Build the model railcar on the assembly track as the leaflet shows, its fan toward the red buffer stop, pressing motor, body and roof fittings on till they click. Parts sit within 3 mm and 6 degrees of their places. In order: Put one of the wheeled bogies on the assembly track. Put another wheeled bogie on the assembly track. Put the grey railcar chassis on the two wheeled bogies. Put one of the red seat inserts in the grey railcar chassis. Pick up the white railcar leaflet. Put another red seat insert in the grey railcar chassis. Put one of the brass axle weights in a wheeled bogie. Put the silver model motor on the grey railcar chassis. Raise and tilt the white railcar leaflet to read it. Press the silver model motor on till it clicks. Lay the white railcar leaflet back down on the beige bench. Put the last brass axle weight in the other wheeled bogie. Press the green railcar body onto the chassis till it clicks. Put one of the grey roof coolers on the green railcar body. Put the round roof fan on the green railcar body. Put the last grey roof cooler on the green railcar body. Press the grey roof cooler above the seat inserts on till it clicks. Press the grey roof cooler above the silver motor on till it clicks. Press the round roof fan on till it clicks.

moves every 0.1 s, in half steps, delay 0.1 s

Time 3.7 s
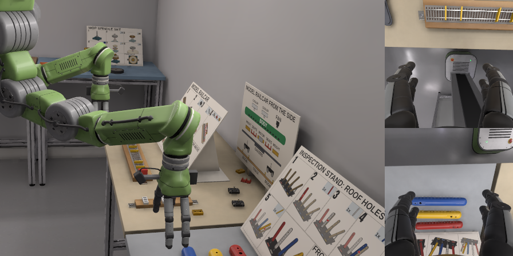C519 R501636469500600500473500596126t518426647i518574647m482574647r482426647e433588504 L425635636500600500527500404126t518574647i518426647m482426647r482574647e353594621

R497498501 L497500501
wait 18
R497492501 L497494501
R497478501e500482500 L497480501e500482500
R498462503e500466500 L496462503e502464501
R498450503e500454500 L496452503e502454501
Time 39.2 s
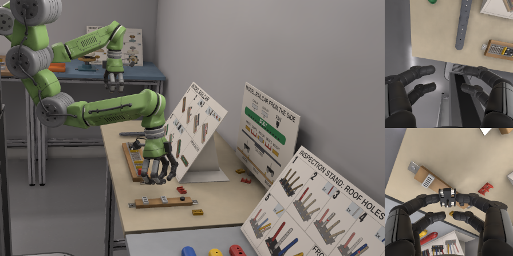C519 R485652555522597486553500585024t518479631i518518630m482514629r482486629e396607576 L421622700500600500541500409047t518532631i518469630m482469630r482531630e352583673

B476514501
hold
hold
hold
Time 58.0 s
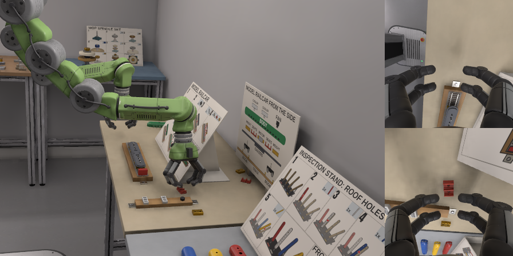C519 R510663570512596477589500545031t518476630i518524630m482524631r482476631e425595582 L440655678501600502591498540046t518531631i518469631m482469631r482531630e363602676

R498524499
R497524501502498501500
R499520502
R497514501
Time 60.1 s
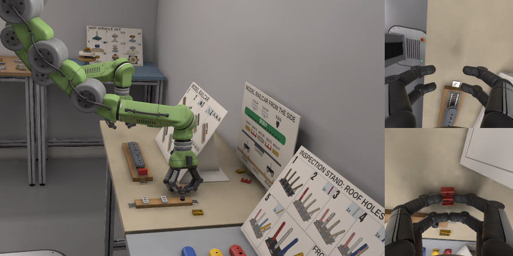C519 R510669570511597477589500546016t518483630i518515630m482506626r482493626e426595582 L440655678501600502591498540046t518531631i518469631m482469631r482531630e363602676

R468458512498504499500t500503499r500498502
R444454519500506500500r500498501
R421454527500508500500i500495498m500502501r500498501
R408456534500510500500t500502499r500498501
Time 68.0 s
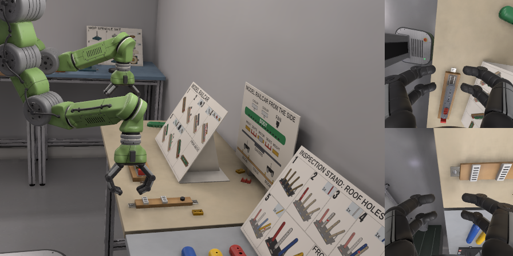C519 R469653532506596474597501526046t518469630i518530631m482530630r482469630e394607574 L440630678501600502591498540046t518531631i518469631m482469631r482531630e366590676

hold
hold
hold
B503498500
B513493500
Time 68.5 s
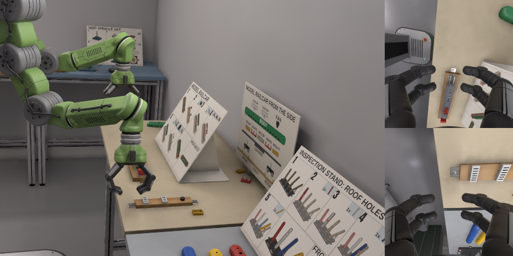C519 R469653533506596474597501526046t518469630i518530631m482530630r482469630e394607574 L440630678501600502591498540046t518531631i518469631m482469631r482531630e366590676

B527487500
B538482500
B541480500
B539481500
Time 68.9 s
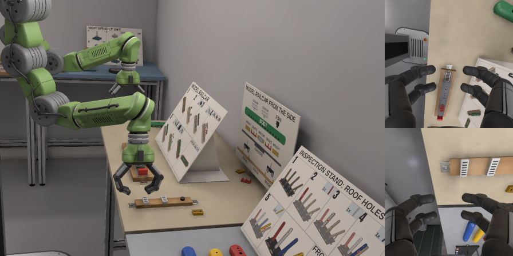C519 R481652531506596474597501526046t518469630i518530631m482530630r482469630e409607571 L451629676501600502591498540046t518531631i518469631m482469631r482531630e381590673

B530485500
B516492500
hold
L476492505
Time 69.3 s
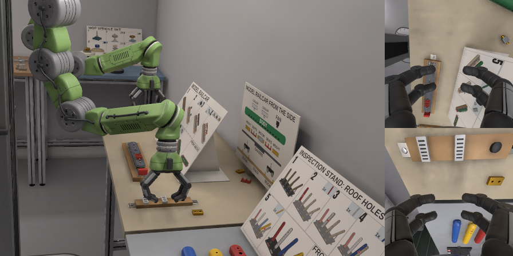C519 R495655528505597474597502526046t518469630i518530631m482530630r482469630e417607570 L466631673500600503591499540046t518531631i518469631m482469631r482531630e389590671

hold
hold
hold
hold
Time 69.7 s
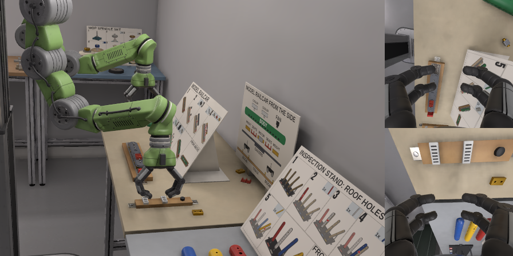C519 R492652529506596474597501526046t518469630i518530631m482530630r482469630e417607570 L462629674501600502591498540046t518531631i518469631m482469631r482531630e390590672

hold
hold
hold
hold
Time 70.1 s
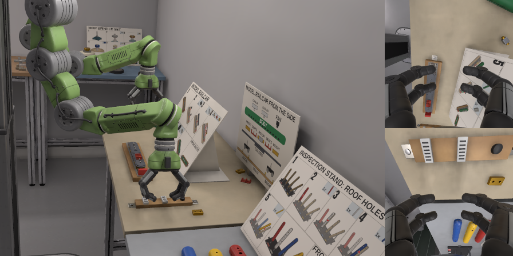C519 R493654528506596474597501526046t518469630i518530631m482530630r482469630e417607570 L464630673500600502591499540046t518531631i518469631m482469631r482531630e389590671

L510486499
Re503502499 L529472493500502500500e529470498
Re503504499 L549460486499506502500e545450498
L564452480497510501500e564450497
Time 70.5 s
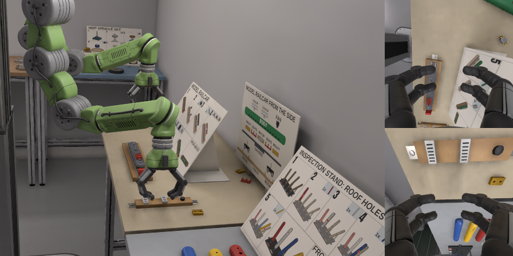C519 R493653529506596474597501526046t518469630i518530631m482530630r482469630e418607570 L467626672501600502592499540046t518531631i518469631m482469631r482531630e395585671

Re500500500 L576444478498510499500e576444494
Re500502500 L583440475498510499500e585438492
L586438472498512499500
L591438473497512498500
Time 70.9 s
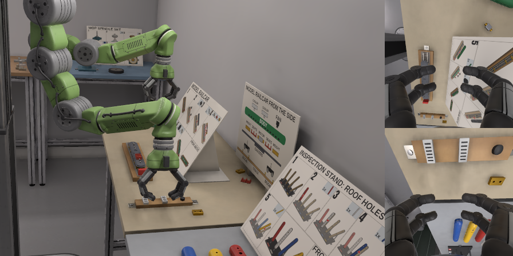C519 R493653528506596474597501526046t518469630i518530631m482530630r482469630e418607570 L484615667499600501595500533046t518531631i518469631m482469631r482531630e413572669

L592440474
L592440475499502497500
L592442474
L591446473
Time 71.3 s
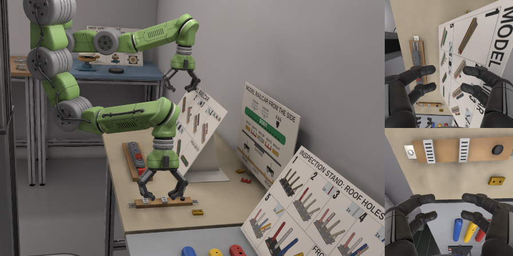C519 R493653528506596474597501526046t518469630i518530631m482530630r482469630e417607570 L504603661499600500596501528046t518531631i518469631m482469631r482531630e432559666

L584464476
L573482479
L546506487
L519520495
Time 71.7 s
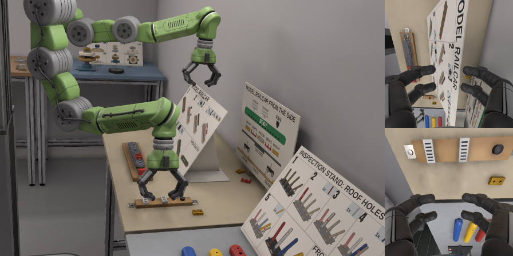C519 R493653528506596474597501526046t518469630i518530631m482530630r482469630e417607570 L521597656498600500596502528046t518531631i518469631m482469631r482531630e446548664

L502520501
hold
L496500503
hold
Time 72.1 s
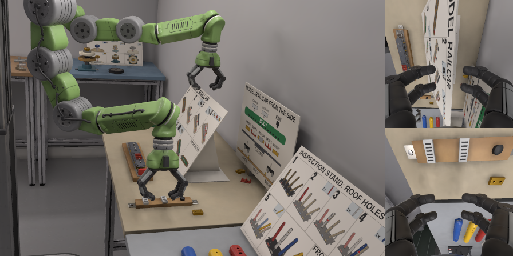C519 R493653528506596474597501526046t518469630i518530631m482530630r482469630e417607570 L522600656500600500596500528046t518531631i518469631m482469631r482531630e446551664

L497502501
L497508501
L496516503
L496524503
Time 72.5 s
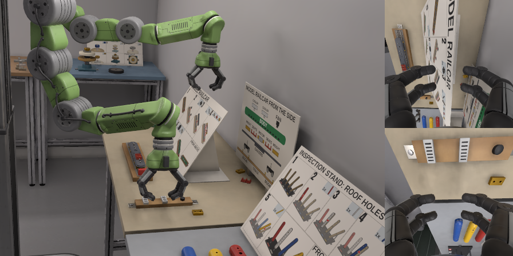C519 R493653528506596474597501526046t518469630i518530631m482530630r482469630e417607570 L523601655500600500596500529046t518531631i518469631m482469631r482531630e446552664

L495528502
L495528502
L496528503
L496524503
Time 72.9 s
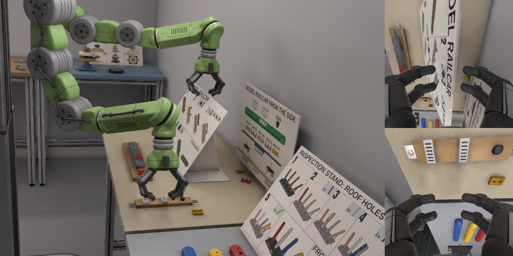C519 R493653528506596474597501526046t518469630i518530631m482530630r482469630e417607570 L522607656500600500596500528046t518531631i518469631m482469631r482531630e446555664

L497516501
L496508500
hold
hold
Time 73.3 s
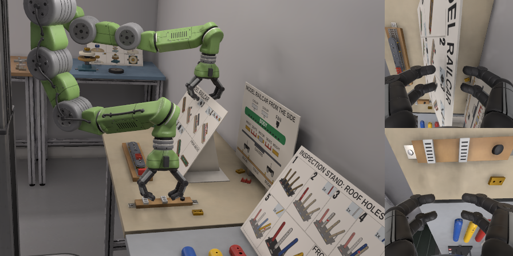C519 R493653528506596474597501526046t518469630i518530631m482530630r482469630e417607570 L523610655500600500596500529046t518531631i518469631m482469631r482531630e446557664

hold
L496498503
hold
L498498503
hold
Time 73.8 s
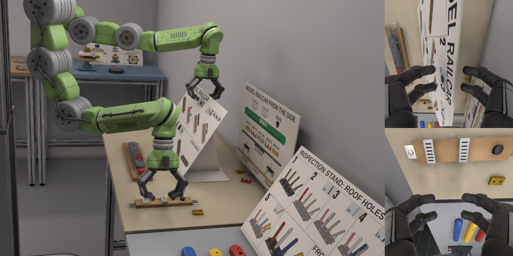C519 R493653528506596474597501526046t518469630i518530631m482530630r482469630e417607570 L523610656500600500596500528046t518531631i518469631m482469631r482531630e446557664

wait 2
Lt500496500i500505500m500505500r500495500
hold
Lt500495500i500505500m500505500r500495500
Lt500496500i500505500m500505500r500495500
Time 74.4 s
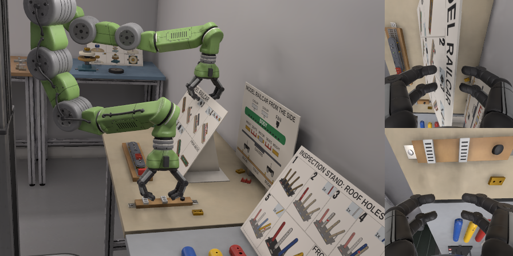C519 R493653528506596474597501526046t518469630i518530631m482530630r482469630e417607570 L523610656500600500596500528039t518528631i518473631m482473631r482527630e446557664

Lt500497500i500505500m500505500r500495500
Lt500497500i500505500m500505500r500495500
Lt500497500i500505500m500505500r500495500
Lt500497500i500505500m500505500r500495500
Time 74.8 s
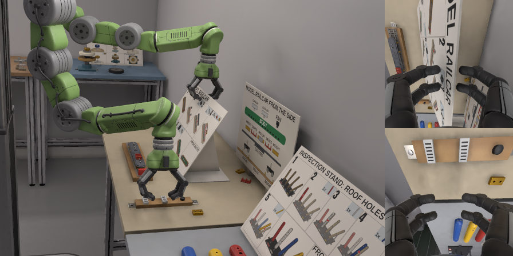C519 R493653528506596474597501526046t518469630i518530631m482530630r482469630e417607570 L523610656500600500596500528029t518523631i518479631m482478630r482521630e446557664

Lt500497500i500505500m500505500r500495500
Lt500496500i500505500m500505500r500495500
Lt500496500i500505500m500505500r500495500
Lt500496500i500505500m500505500r500495500
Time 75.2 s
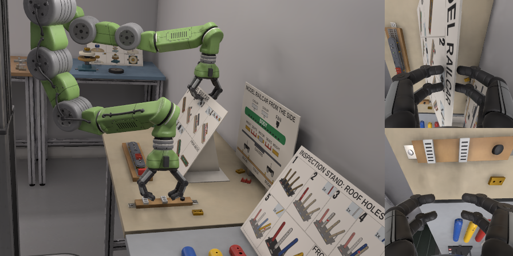C519 R493653528506596474597501526046t518469630i518530631m482530630r482469630e417607570 L523610656500600500596500528018t518519631i518485631m482484631r482515630e446557664

Lt500496500i500505500m500505500r500495500
Lt500495500i500502500m500505500r500495500
L496498503t500495500i500499500m500499500r500495500
Lt500495500r500501500
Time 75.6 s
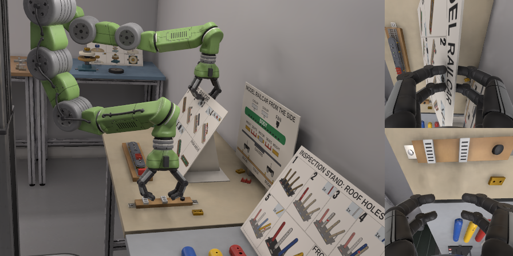C519 R493653528506596474597501526046t518469630i518530631m482530630r482469630e417607570 L523610656500600500596500528009t518514631i518489631m482489631r482510631e446557664

Lt500495500i500499500r500501500
Lt500495500
Lt500495500
Lt500497497i500507496m500507497r500493496
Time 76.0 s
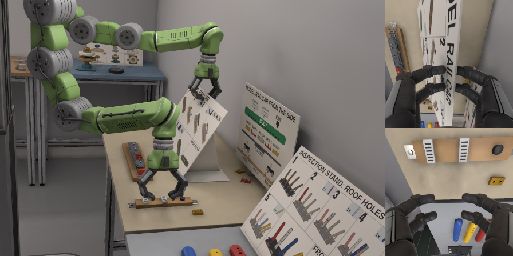C519 R493653528506596474597501526046t518469630i518530631m482530630r482469630e417607570 L523610656500600500596500528005t518508631i518487631m482487631r482510631e446557664

Lt500489491i500520487m500519488r500481487
Lt500482484i500529477m500528478r500473478
L493494501t500480482i500530475m500529475r500471475
L485490498502500497500i500529477m500528478
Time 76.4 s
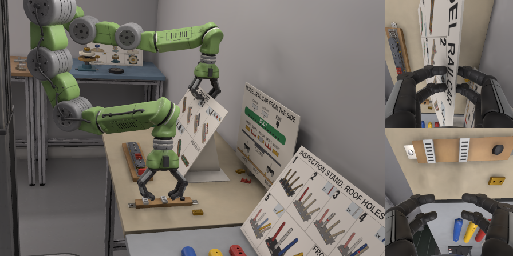C519 R493653528506596474597501526046t518469630i518530631m482530630r482469630e417607570 L522610656499600500596501528001t518507631i518490628m482490628r482508629e446556664

L473486494501500494500i500527479m500526481
L459480491502500492500t500480481i500526481m500525484
L443474487502500492500i500526482r500471474
L427472480503500490500
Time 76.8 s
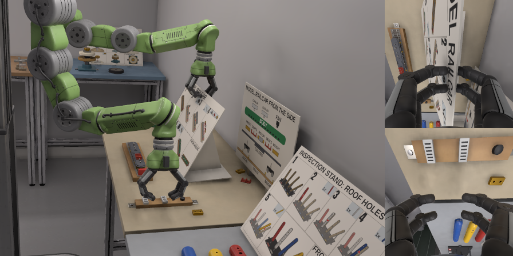C519 R493653528506596474597501526046t518469630i518530631m482530630r482469630e417607570 L517607654503600501596497528000t519507631i518491627m482492627r482508630e438562663

L411472475504500489500
L397476470505500487500
L396482469505500487500
Re503502499 L403490473504500489500e404520495
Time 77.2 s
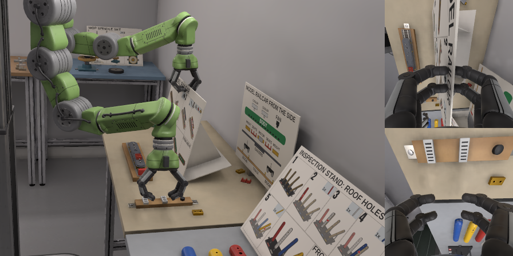C519 R493653528506596474597501526046t518469630i518530631m482530630r482469630e417607570 L498602649512599503595488528000t519506630i518492628m482492628r482507629e418571661

R499498502 L416496478503500490500e419512501
L430498482504500493500e434514500
L449500485502500497500i500526479m500525480e453510502
L465502489501500498500
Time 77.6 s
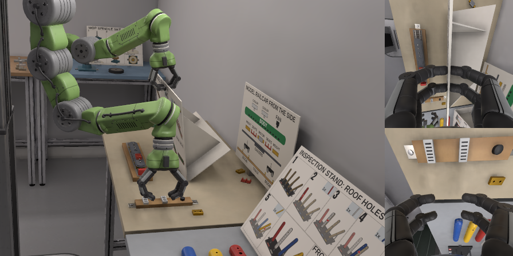C519 R493653528506596474597501526046t518469630i518530631m482530630r482469630e418607570 L482601644519598505594480528000t519506630i518492629m482492629r482506629e403574661

L478498495501500498500
L488492498502500497500
L493480501503500495500
L495470502502500492500
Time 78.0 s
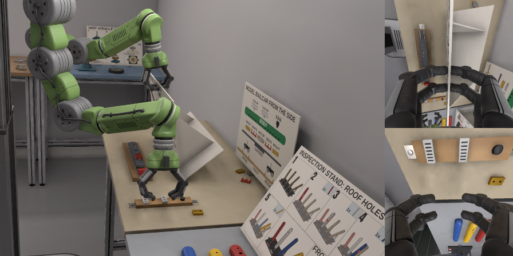C519 R493653528506596474597501526046t518469630i518530631m482530630r482469630e418607570 L479601643521598506594478528000t519506629i518492629m482492629r482506630e400574661

L495460502501500489500
L496452500502500488500e498496495
L497450505505500487500e502496497
L499450513505500487500e503498499
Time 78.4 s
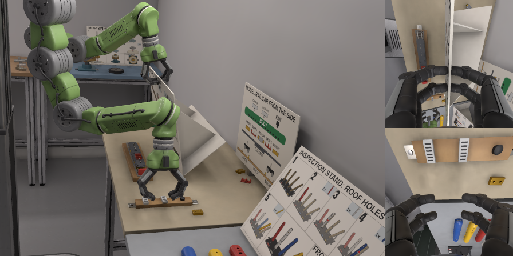C519 R493653528506596474597501526046t518469630i518530631m482530630r482469630e418608570 L479593643528596508592471527000t519506629i518492629m482492629r482506630e400573661

L502462526503500490500i500526480m500525482r500473473
L504482541
L507494557
L506498572
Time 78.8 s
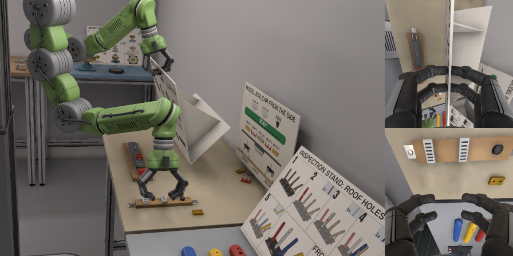C519 R493653528506596474597501526046t518469630i518530631m482530630r482469630e418608570 L480587649532594510590466526000t519506629i518492629m482492629r482506630e400572663

L505496585499498497500
L501496597
L498498602501496498500
Re502498501 L494498605501496498500e503512531
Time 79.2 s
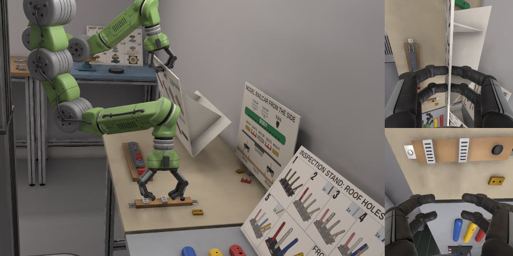C519 R493653528506596474597501526046t518469630i518530631m482530630r482469630e418608570 L482587667533594509590466527000t519506629i518492629m482492629r482506630e399573669

L489498606501494498500e503512531
L483496605501492498500
L478496602501492498500r500472472
L474496600501490498500
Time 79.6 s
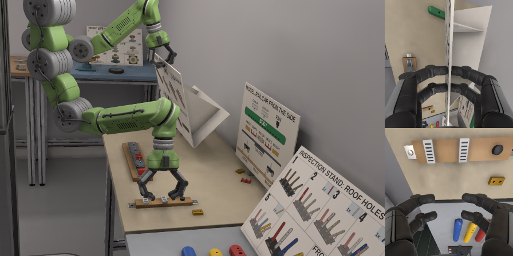C519 R493653528506596474597501526046t518469630i518530631m482530630r482469630e418608570 L480587689532594511589466532000t519506629i518492629m482492629r482506630e399575676

L468498599501488498500
L464498597503486499500
L458496596503482499500
L455496594501480498500
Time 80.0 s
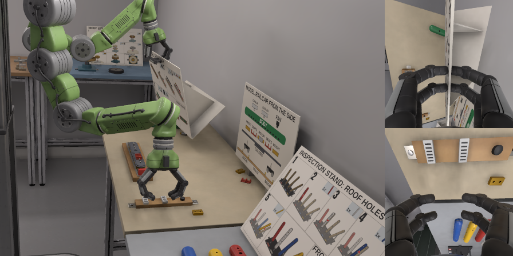C519 R493653528506596474597501526046t518469630i518530631m482530630r482469630e418608570 L474587710531594514586466539000t519506629i518492629m482492629r482506630e396575681

L449498591501480498500
L448498590503478499500
L445496586503476499500
L440496583501476498500
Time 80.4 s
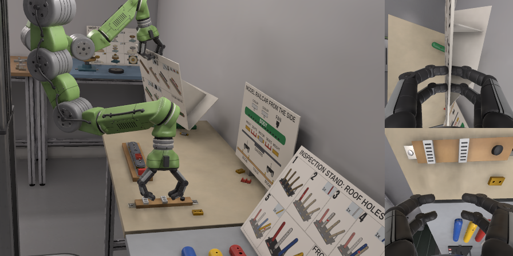C519 R493653529506596474597501526046t518469630i518530631m482530630r482469630e418608570 L464587730529594518579466552000t519506629i518492629m482492629r482506630e394575686

L435496580501476498500
L432498577501474498500i500526481r500472470
L430498573502472501500
L424498570502472501500
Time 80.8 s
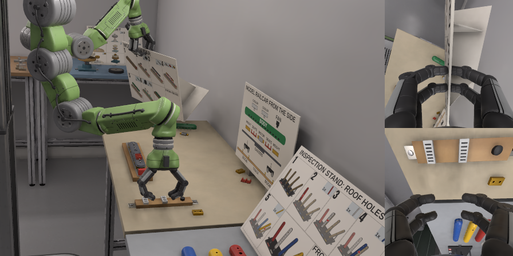C519 R493653529506596474597501526046t518469630i518530631m482530630r482469630e418608570 L450587747525594523568466565000t519506629i518492629m482492629r482506629e390575690

L420496565503474499500
L418496562501474498500
L415496558501472498500
L413496554502472501500
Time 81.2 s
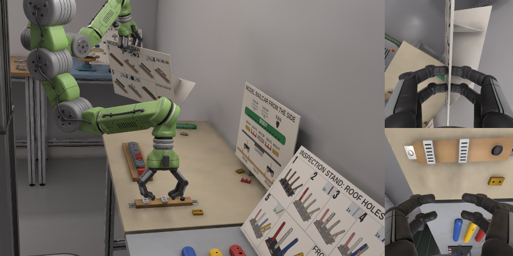C519 R493653529506596474597501526046t518469630i518530631m482530630r482469630e418608570 L434587761521594527554466577000t519506629i518492629m482492629r482506629e386575694

L408498550502472501500
L408498545502472501500
L404498541503472499500
L403498535503472499500
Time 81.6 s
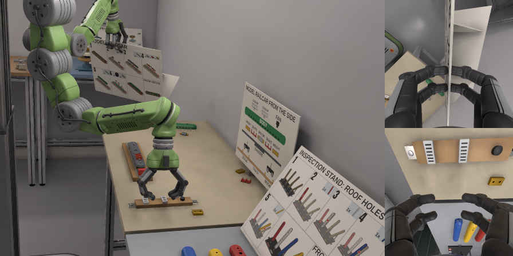C519 R493653529506596474597501526046t518469630i518530631m482530630r482469630e418608570 L415587772514594531538466586000t519506629i518492629m482492629r482506629e381575696

L401496530500472500500
L401496525500472500500
L401496521502474501500
L397498516502472501500i500526482m500525483
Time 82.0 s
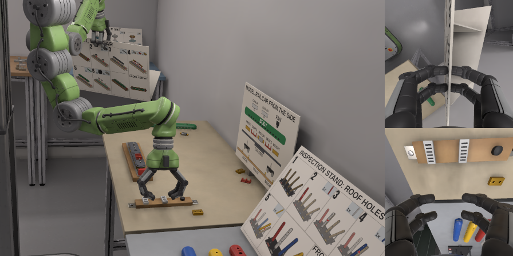C519 R493653529506596474597501526046t518469630i518530631m482530630r482469630e418608570 L395587778508594532520467592000t519506629i518492629m482492629r482506629e376575698

L401496509502474501500
L410496505502476501500
L424496501502480501500
L438498500502484501500
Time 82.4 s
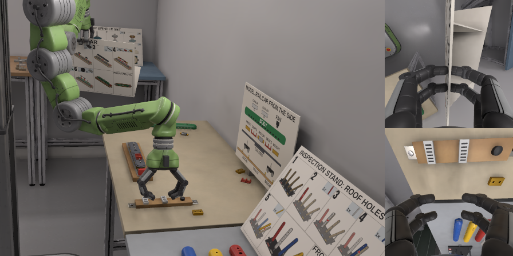C519 R493653529506596474597501526046t518469630i518530631m482530630r482469630e418608570 L375587781502594534503466594000t519506630i518492629m482492629r482506630e372575699

L454498497502488501500
L467496498502490501500
L481496496r500472469
L490496497
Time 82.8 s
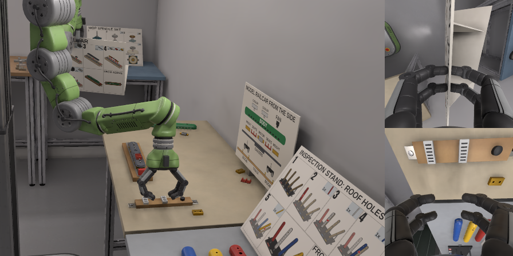C519 R493653529506596474597501526046t518469630i518530631m482530630r482469630e418608570 L366587781499594534496466594000t519506630i518492629m482492629r482506630e370575699

hold
hold
hold
hold
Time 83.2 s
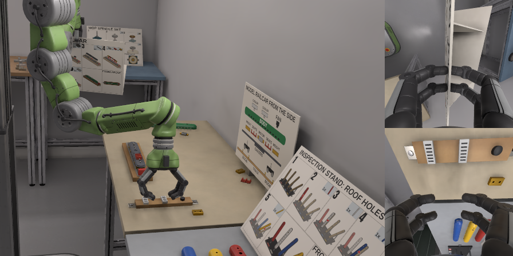C519 R493653529506596474597501526046t518469630i518530631m482530630r482469630e418608570 L366587781498594534496466594000t519506630i518492629m482492629r482506629e370575699

hold
L500498496503500499500
hold
L498496495
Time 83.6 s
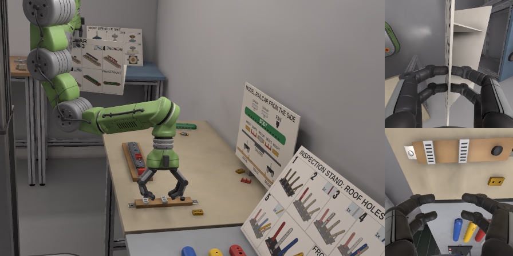C519 R493653529506596474597501526046t518469630i518530631m482530630r482469630e418608570 L366587780498594534496466594000t519506630i518492629m482492629r482506629e370575698

hold
hold
R502500513500494500500t500504500i500498500m500498500r500502500 Li500525483m500524484r500472468
R504500530500488500500t500506500i500495500m500495500r500505500
